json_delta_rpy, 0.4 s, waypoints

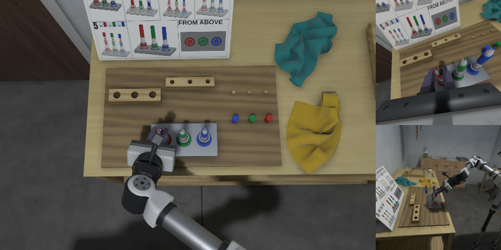R 754 -95 140, 73 -14 -67, -18 -98 0, 19. Base. Camera 573 -183 1001, 23 1 -97, -3 -100 -2

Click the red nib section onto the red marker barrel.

{"arm": {"position": {"x": -0.5, "y": 0.8, "z": -3.7}, "rotation": {"roll": -0.2, "pitch": 0.1, "yaw": -0.1}, "grip": 0.00}, "base": {"forward": 0.1, "left": 0.0, "turn_left": 0.0}}
